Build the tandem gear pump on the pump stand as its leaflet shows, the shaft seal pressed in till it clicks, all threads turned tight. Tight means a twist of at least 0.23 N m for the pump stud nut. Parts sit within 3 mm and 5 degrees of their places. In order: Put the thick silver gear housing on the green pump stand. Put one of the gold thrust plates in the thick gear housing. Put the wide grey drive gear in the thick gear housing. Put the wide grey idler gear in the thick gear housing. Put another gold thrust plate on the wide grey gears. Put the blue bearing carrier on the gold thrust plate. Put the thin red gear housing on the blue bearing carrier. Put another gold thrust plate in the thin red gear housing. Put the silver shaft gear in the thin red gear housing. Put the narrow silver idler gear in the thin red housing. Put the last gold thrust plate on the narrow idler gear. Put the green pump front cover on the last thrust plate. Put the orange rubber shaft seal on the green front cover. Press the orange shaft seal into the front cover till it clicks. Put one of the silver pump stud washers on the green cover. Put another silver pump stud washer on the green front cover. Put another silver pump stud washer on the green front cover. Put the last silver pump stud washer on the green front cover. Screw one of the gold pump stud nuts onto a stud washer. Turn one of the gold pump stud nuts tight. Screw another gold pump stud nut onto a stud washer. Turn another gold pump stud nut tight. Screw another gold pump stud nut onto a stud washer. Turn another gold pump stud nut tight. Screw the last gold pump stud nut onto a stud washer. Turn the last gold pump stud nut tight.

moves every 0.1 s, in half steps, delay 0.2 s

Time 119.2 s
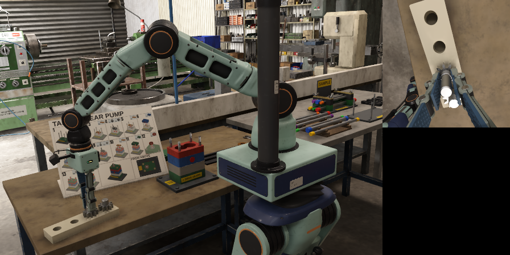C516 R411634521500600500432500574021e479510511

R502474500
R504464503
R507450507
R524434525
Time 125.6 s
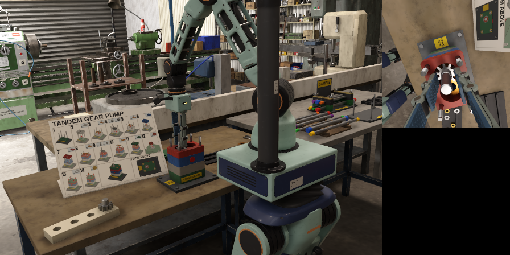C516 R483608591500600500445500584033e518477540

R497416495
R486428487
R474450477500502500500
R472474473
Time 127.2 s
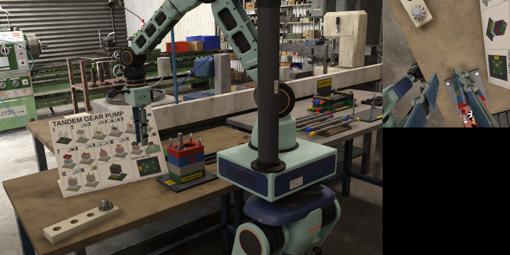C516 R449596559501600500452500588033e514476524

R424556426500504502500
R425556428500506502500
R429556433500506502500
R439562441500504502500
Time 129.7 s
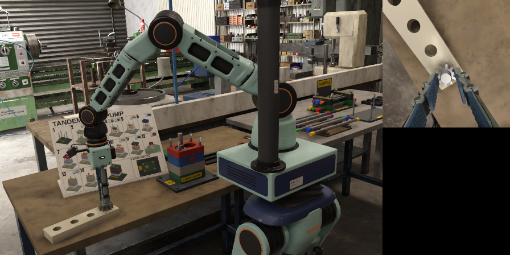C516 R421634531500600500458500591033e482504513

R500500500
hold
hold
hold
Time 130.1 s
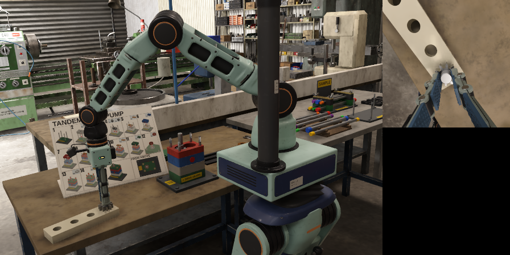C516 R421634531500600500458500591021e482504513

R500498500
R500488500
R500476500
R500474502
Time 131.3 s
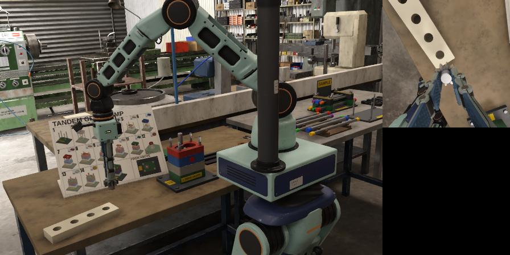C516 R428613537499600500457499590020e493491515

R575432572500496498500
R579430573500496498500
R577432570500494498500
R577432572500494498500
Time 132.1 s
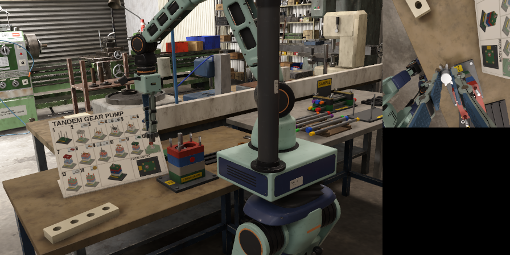C516 R461584568499600500450499586020e524472525

R582470577500494500500
R571482567500496498500
R554490552500496498500
R533496532
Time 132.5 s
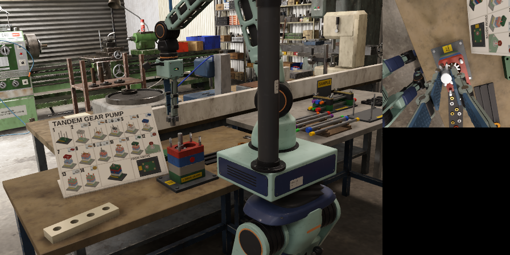C516 R479576585499600500446499584020e535469528

R521500520
R524508523500498498500
R531520530
R528548527500498500500
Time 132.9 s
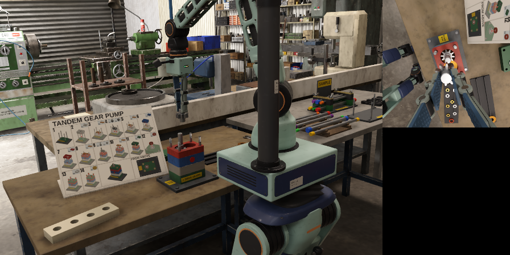C516 R487576592500600500445500583020e537468530

R517574517
R507586507
R500582502
R500564500
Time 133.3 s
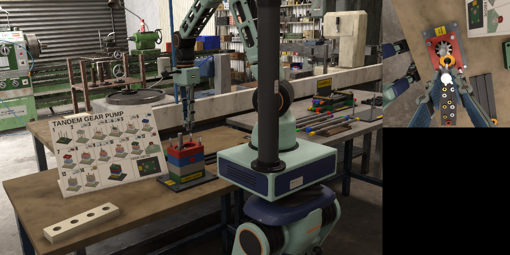C516 R492588597500600500444500583020e532470534

R500544498
R500528498
R500522498
R500512502
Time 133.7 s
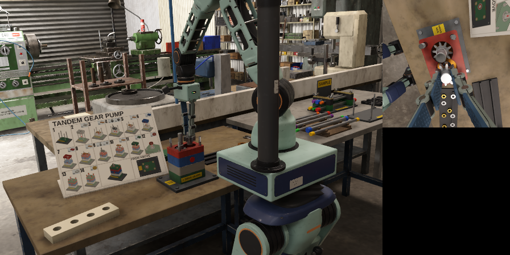C516 R492601597500600500444500583020e524474538

R500504500
hold
hold
hold
R500500500500498500500
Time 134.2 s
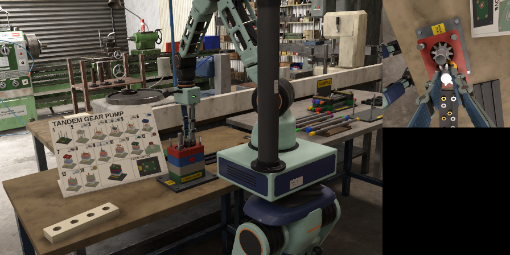C516 R492604597500600500444500583020e523475540

R498502502
R498504502500498500500
R498506502
R500508500
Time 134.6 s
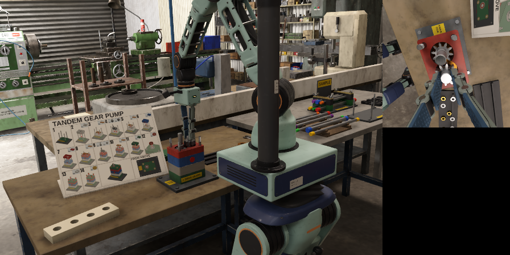C516 R491604597500600500443500582020e522475540

R500508500
R500508500
R500508500
R500508498
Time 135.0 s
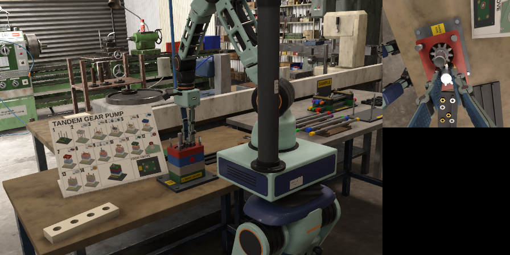C516 R491606597500600500443500582020e521475541

R500508498
R500508500
R500508500
R500508500
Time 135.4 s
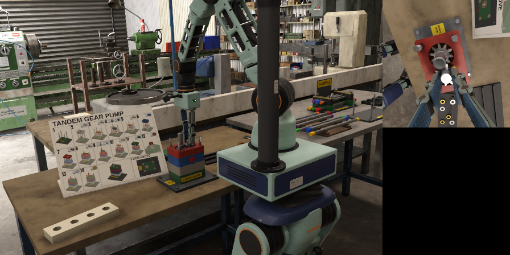C516 R491608597500600500443500582020e520476541

R500508500
hold
hold
hold
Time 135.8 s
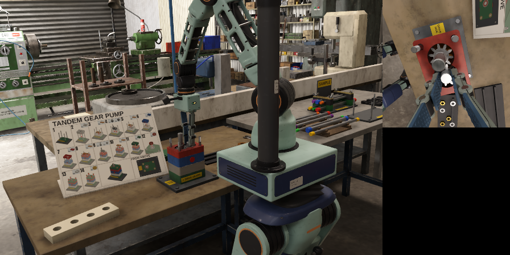C516 R491610597500600500443500582020e519477543

R502500500500500500512
hold
hold
hold
R500494500
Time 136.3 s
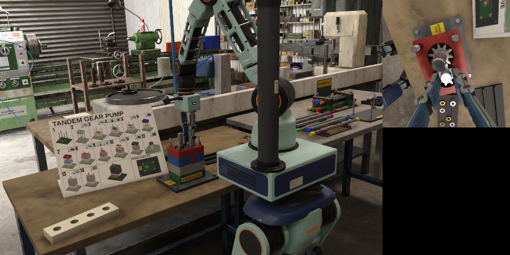C516 R491610597500600500443500582030e519477543

R500482500
R500460498
R500432498
R504414503500498500500
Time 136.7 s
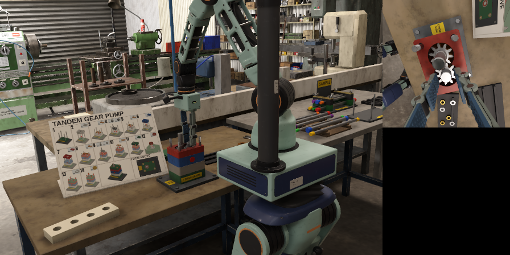C516 R491609597500600500443500582033e520476542

R508412512500494500500
R517426521500488500500
R525452531498484500500
R525478533498484500500
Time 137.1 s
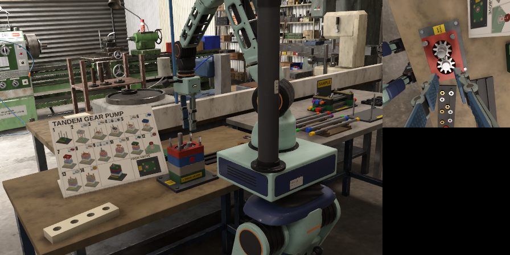C516 R492592598499600501441499581033e529471536

R518494524500488498500
R515498517500490498500
R519500522500488500500
R528504535500480500500
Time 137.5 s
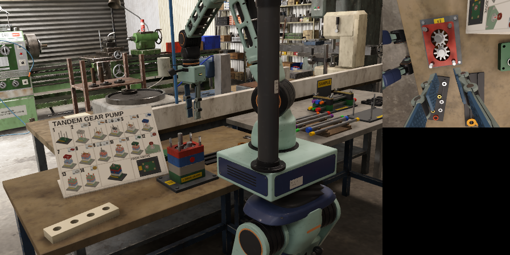C516 R497585604500600500432500574033e533471537

R540506552500472500500
R550510564500466500500
R557516569500462500500
R557524571502462500500e487520549
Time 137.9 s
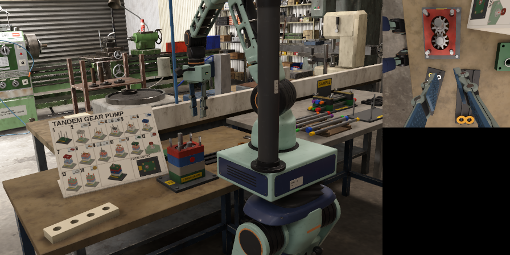C516 R503586611500600500422500563033e532472541

R557528571502462500500
R555532569502460500500
R557538569502460500500
R555542569502462500500
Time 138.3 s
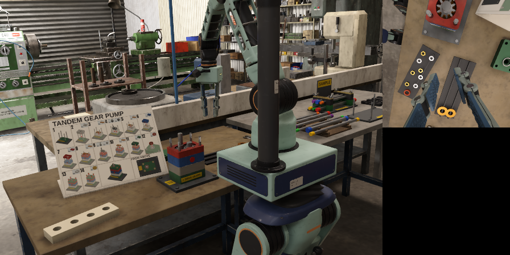C516 R515590626499600500408500538033e530476552

R553546566502464498500
R554546564502464500500
R555546567500462500500
R555544569502462500500
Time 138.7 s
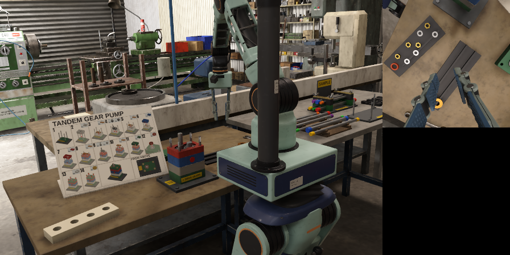C516 R527599641500600500401500510033e531483567

R553546566502464500500
R553546566502464500500
R555546569502462500500
R553546566502464500500
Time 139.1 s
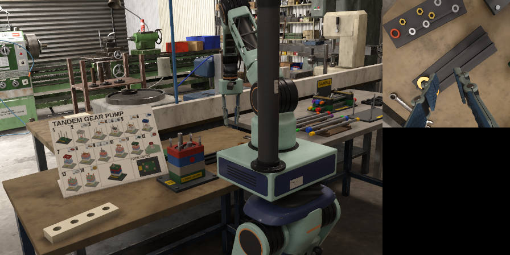C516 R539609656499600499402499482033e537494581

R552548564502464500500
R543556554502470500500
R534566540504478499500
R518562524504486499500
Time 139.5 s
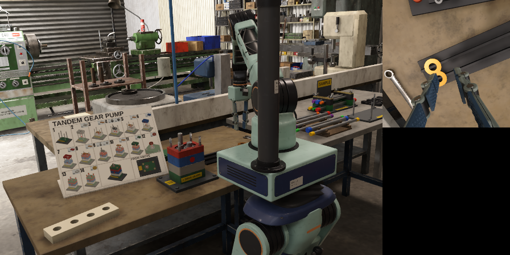C516 R551619670499600499410499456033e545507594

R506544511
R501524504
R500510500
R500502498500500500500
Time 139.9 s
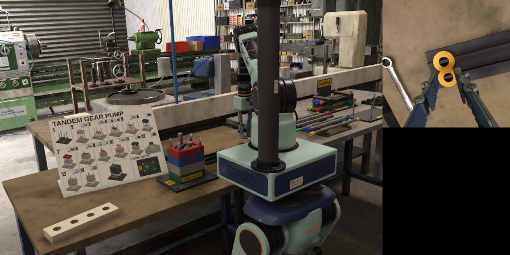C516 R556632676500600500416500446033e549518601

hold
hold
R498508500500500500523
R498516498
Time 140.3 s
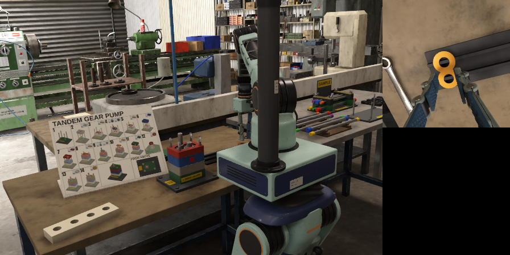C516 R556633676500600500416500446033e549518601

R500524498
R500526498500502500500
R500528500
R500526500
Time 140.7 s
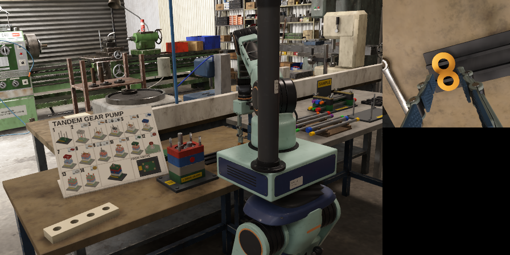C516 R556636676500600500416500446052e549520602

R500516498
R500504500
hold
hold
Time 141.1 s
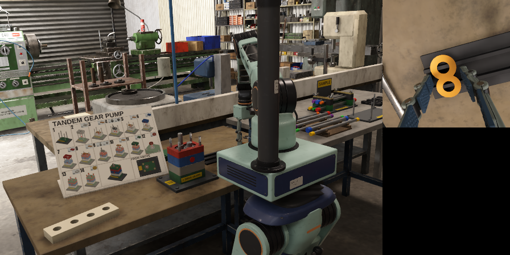C516 R556642676500600500416500446056e549523603

R500500500500500500485
hold
hold
hold
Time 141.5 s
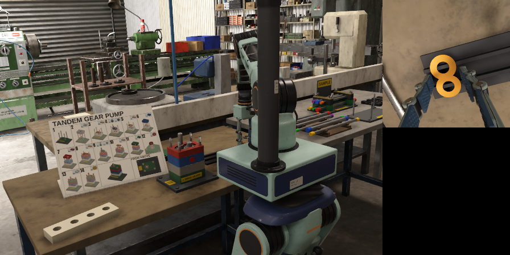C516 R556641676500600500416500446049e549523603

R500498500
R500488500500500500496
R498470498500502500500
R490446488500506500500
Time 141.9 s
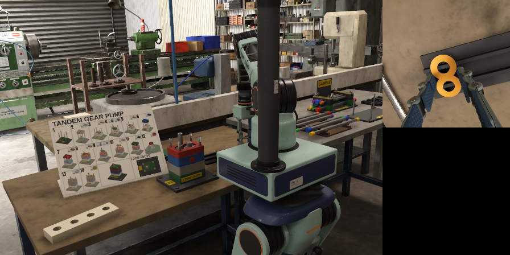C516 R556641676500600500416500446043e549523603

R480428476500512500500
R465424457500522500500
R451434443498530500500e456428450
R446442436498534500500e453434445
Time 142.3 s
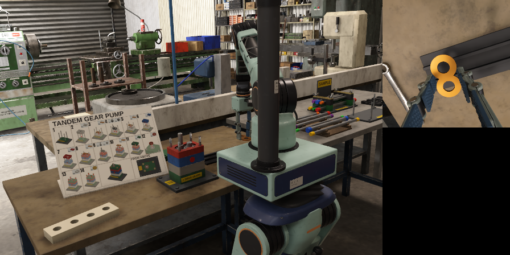C516 R553629672500600501412500453043e547514599

R443444433498536500500e455438441
R445446431498536500500
R443448431498538500500
R443448433498536500500
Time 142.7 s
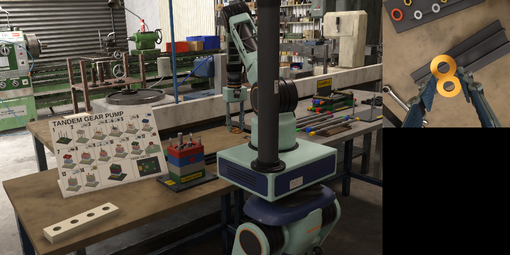C516 R541616658500600501403500477043e538499586

R443446433498536500500
R443446431498538500500
R445448433498536502500
R443448433498536502500
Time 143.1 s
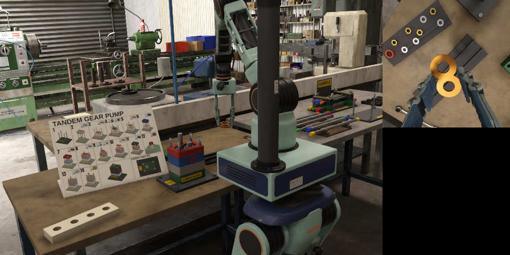C516 R529604643500600502400500504043e531487571

R443450433498536500500
R441454431498538500500
R441460429498538500500
R441466429498538500500
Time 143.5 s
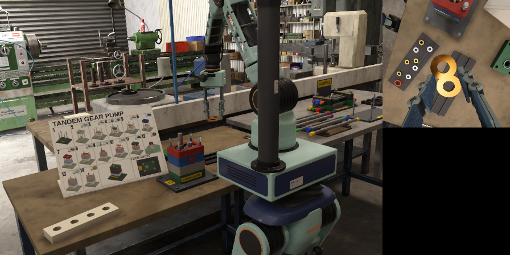C516 R516594629500600501405499532043e529478556

R440472426498540500500
R439480428498540500500
R439486428498540500500
R439492428498538502500
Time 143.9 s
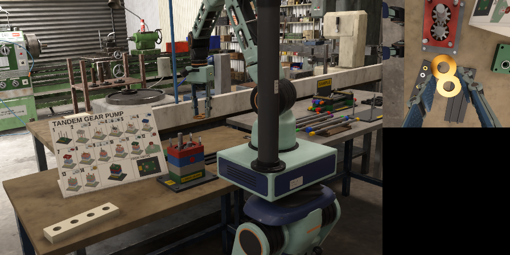C516 R503587613500600501418499558043e530473543

R445502433500534502500
R458522448500528500500
R468538462498522500500
R481540480498512502500
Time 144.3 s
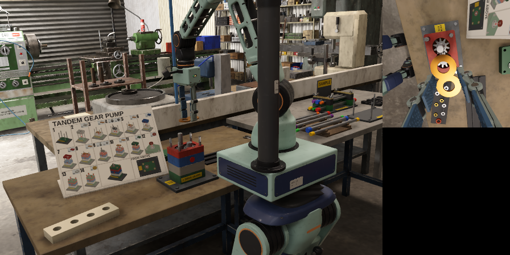C516 R491586598500600501437499578043e531471535

R493532493500504502500
R498516498
hold
R500500500
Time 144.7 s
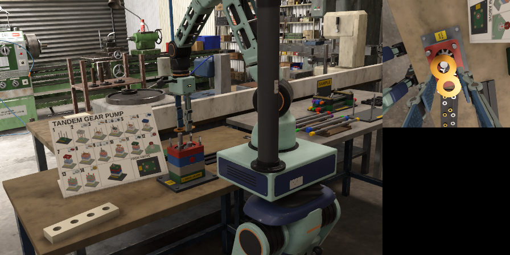C516 R487594594500600500444500583043e526472535

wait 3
R498502500
R498504500
R498508500
R500510500
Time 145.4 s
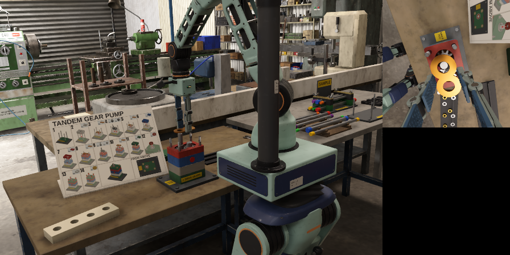C516 R487595594500600500443500582043e526472535

R500510500
R500508500
R500510500
R500510500
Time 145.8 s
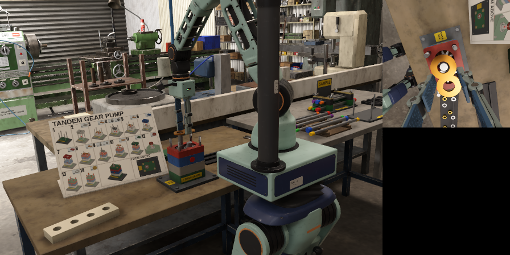C516 R487597594500600500443500582043e525473536

R500510502
R500510502
R500510500
R500508500
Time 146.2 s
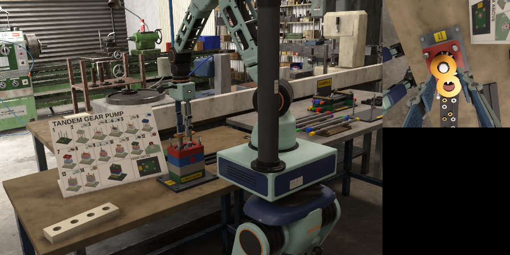C516 R487599594500600500443500582043e523474536

R500508500
R500510498
R500510498
R500510500
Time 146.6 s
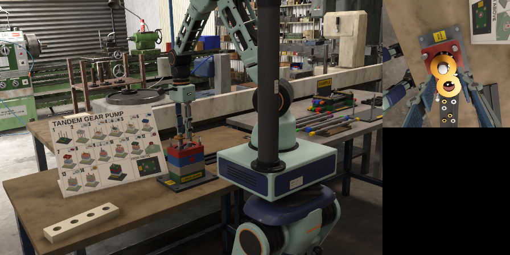C516 R487601594500600500443500582043e522474537

R500510500
R500510500
R500510500
R500510500
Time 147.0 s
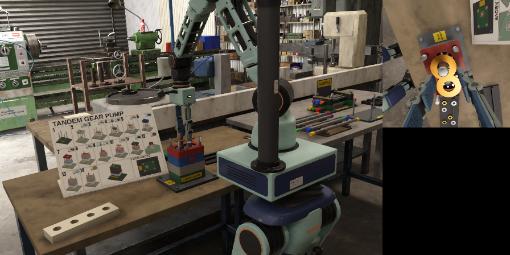C516 R487604594500600500443500582043e521475538

R500510500
R502510500
R502510500
R500508500
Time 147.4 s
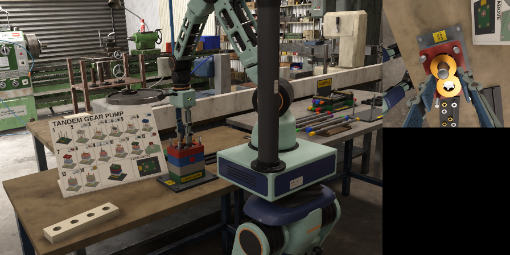C516 R487606594500600500443500582043e520476539

R498508500
R500510500
R500510500
R500510500
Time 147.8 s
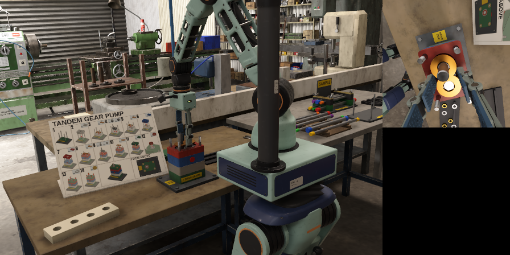C516 R487608594500600500443500582043e518476540

R500508500
hold
R500502500
R500500500
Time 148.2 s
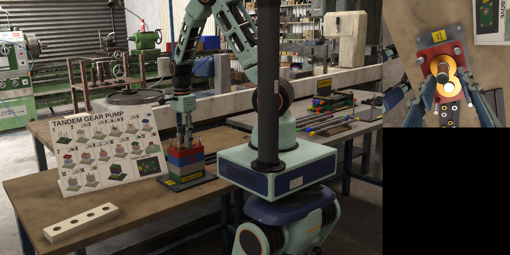C516 R487610594500600500443500582043e517477540

hold
R500500500500500500510
hold
hold
hold
